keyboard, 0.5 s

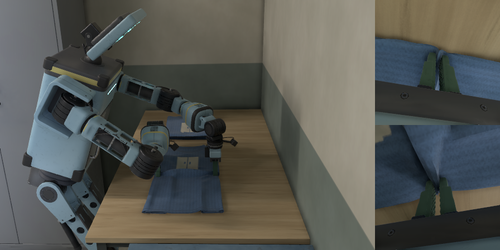R -153 815 1620, 0 100 -1, -4 -1 -100, 9. L 98 814 1614, 0 100 -1, -4 -1 -100, 8. Base. Camera 831, -1 34 94, 100 3 0

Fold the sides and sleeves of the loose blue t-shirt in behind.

R> w1 x1 L> x3
